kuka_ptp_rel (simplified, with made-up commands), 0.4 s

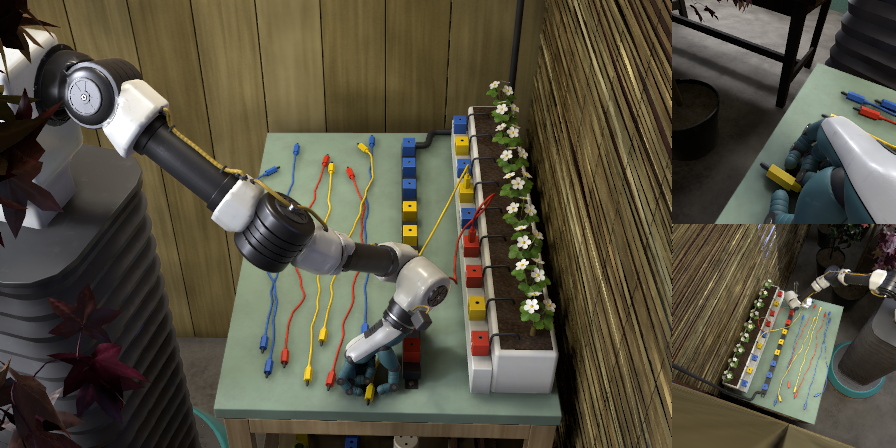R joints -25 58 60 79 -96 -137, -19 -610 -4, -40 -16 -90, -37 93 0, 13, tips 17 27 106, 17 67 108, 6 43 74, -10 41 65, -21 39 60. Torso joints 439. Base. Camera -962 -912 1242, 71 27 -65, 32 -95 -4

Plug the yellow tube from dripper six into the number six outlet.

PTP_REL {A1 0.26, A2 -0.13, A3 -0.33, A4 -0.23, A5 -0.09, A6 -0.23}
GRIP(5.4)
SET_thumb({thumb_x 0.9, thumb_y 5.9, thumb_z -0.5})
SET_index({index_x 1.2, index_y -5.2, index_z -0.4})
